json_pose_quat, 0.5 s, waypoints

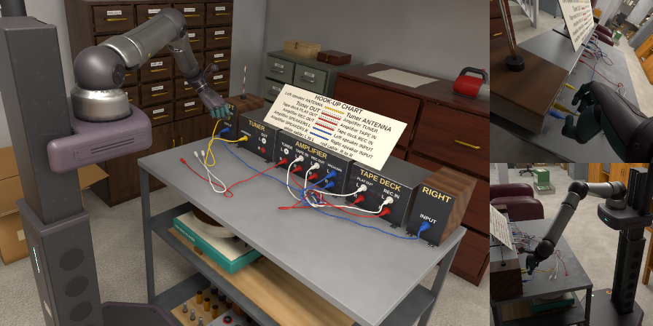R 661 235 106, 29 0 -96, 2 -100 0, 12, tips 18 28 106, 18 66 107, 7 44 74, -10 40 66, -22 39 60. Base. Camera -349 -902 697, 64 62 -46, 72 -69 6
{"arm": {"position": [0.661, 0.235, 0.106], "rotation": [0.001, -0.989, -0.010, -0.146], "gripper": 0.012, "thumb": [0.018, 0.028, 0.106], "index": [0.018, 0.066, 0.107], "middle": [0.007, 0.044, 0.074], "ring": [-0.010, 0.040, 0.066], "little": [-0.022, 0.039, 0.060]}, "base": [0.000, 0.000, 0.000]}

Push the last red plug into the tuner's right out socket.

{"arm": {"position": [0.575, 0.202, 0.121], "rotation": [0.007, -0.943, -0.246, -0.224], "gripper": 0.011, "index": [0.018, 0.065, 0.108], "middle": [0.007, 0.044, 0.075], "little": [-0.021, 0.039, 0.060]}}
